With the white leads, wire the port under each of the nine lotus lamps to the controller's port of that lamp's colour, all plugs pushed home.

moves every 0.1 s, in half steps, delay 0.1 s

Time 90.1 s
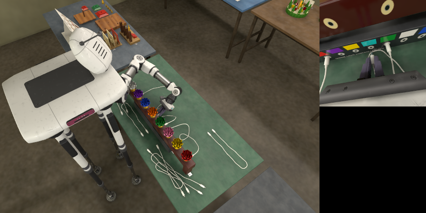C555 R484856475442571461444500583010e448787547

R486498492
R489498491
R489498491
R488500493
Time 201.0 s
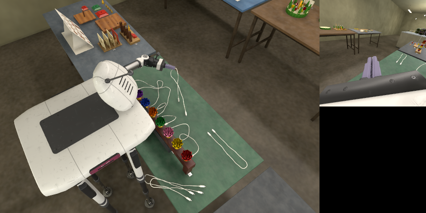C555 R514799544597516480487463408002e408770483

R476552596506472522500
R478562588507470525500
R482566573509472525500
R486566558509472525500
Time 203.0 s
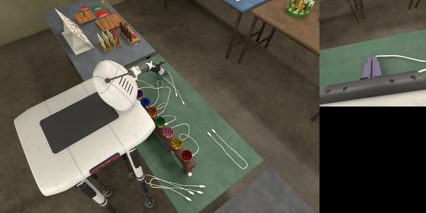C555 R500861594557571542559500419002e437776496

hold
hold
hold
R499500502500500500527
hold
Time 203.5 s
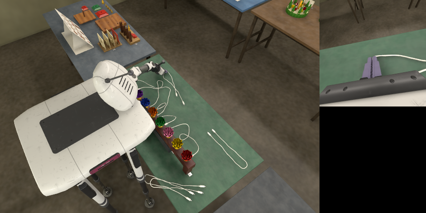C555 R500861594557571542559500419002e437777496

R500500500
hold
hold
hold
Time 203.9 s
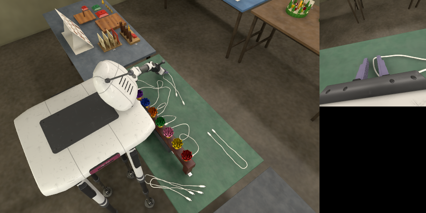C555 R500861594557571542559500419029e437777496

R500496500
R500490500
R501478498
R502464497500502500500
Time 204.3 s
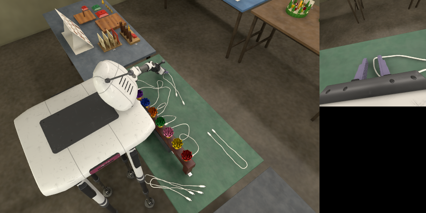C555 R500860594557571542559500419029e437776496

R506446494500510500500e499454497
R511428488500518500500e501448498
R516416484501526503500e496454495
R514416478501532503500
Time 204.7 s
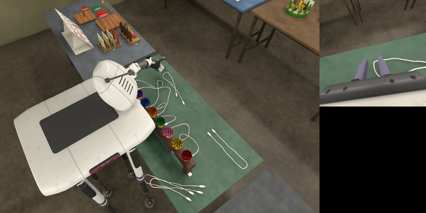C555 R501849592560571538554500416029e436767495

R518416471502536501500
R520418461502536501500
R525424447500536500500
R529436432498536499500
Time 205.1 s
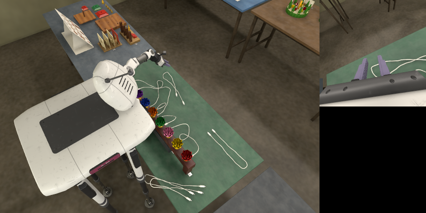C555 R505831586566571523531502405029e434760494

R534450423498538499500
R534462423498538499500e498470492
R536472424498536499500
R538480425497536501500
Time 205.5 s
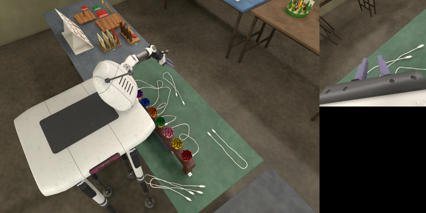C555 R512820571570571504504501400029e432752492

R535484430496534500500
R532490435496532500500
R527494444498526499500
R524496454498520499500
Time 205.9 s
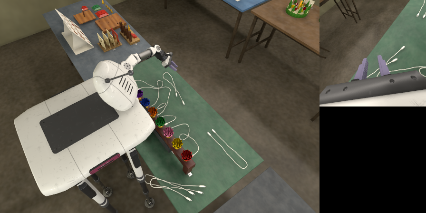C555 R520816556569571484479499402029e434750492

R518498464498516499500
R511500476498510499500e507494499
R505502487500506500500
R503500495
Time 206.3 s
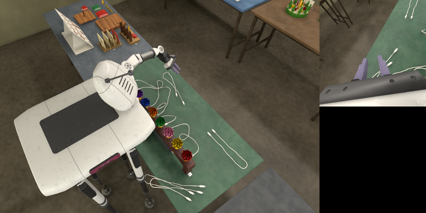C555 R524816548567570476467498406029e435749492

hold
hold
hold
B500502500
B500508500
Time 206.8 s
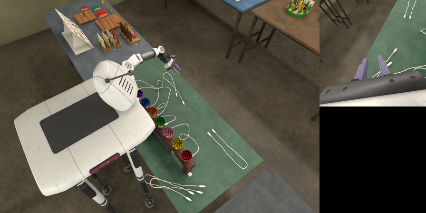C555 R524816547566571475466499406029e435749492

B500517500
B500526500
B501532500
B501536500
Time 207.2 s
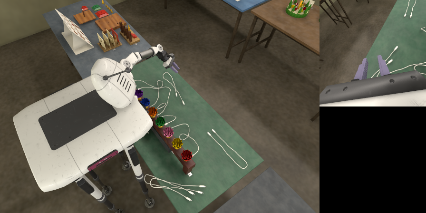C555 R521815552566571475466499406029e431749497

B501537500
B500535500
B500531500
B500526500
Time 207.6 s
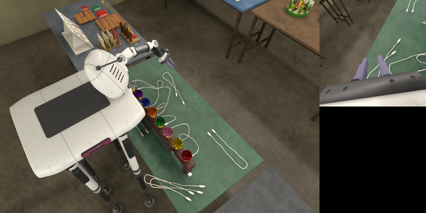C555 R512816566566570475466498406029e423749510

R501500498 B501518500
B501509500
hold
hold
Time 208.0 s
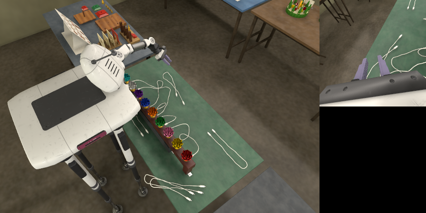C555 R507816573567570475466498406029e418749517

hold
hold
hold
hold
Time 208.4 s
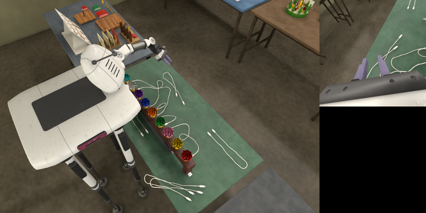C555 R507816572566570475466498406029e418749517

R501500498
R505500487500506500500
R513500473500512500500
R522502457498520499500
R527506444498524499500
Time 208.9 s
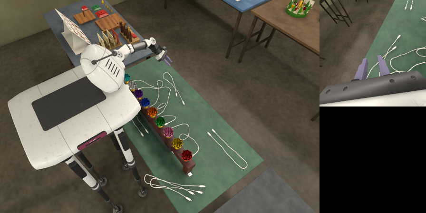C555 R509816568565570471461498408029e419749517

R529510432498530499500
R532512426500534500500e524504507
R535518421500538500500e533504507
R537526418500538500500e536510509
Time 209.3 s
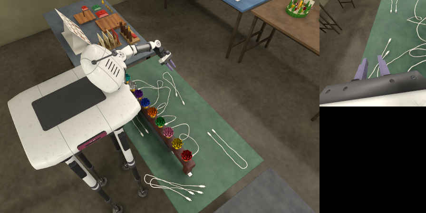C555 R515817556558570458443498418029e422750518

R537538413498538499500e537522512
R538548416499538497500e542526512
R533558420501538498500
R528564431501538498500
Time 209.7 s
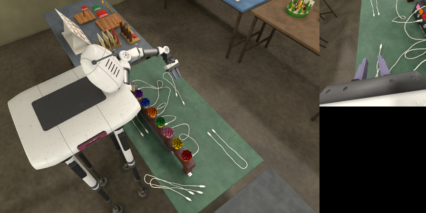C555 R524827535543569442420499440029e433755521

R521566443503538499500
R517566454503536499500
R512562466503528499500
R508560473502520501500e538532501
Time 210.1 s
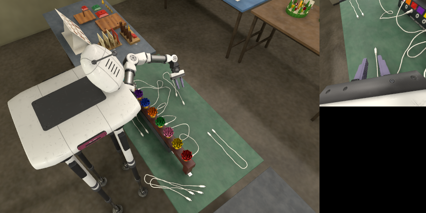C555 R529841524526570433407500464029e443765522

R506548481502512501500e526518499
R503536486502506501500
R501524494
R502518497
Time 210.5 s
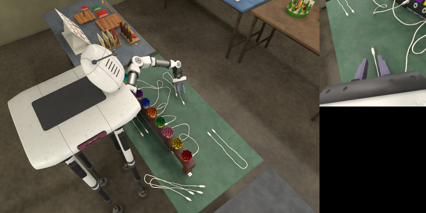C555 R530850520520571432404500471029e447768523

hold
R501504498
hold
hold
hold
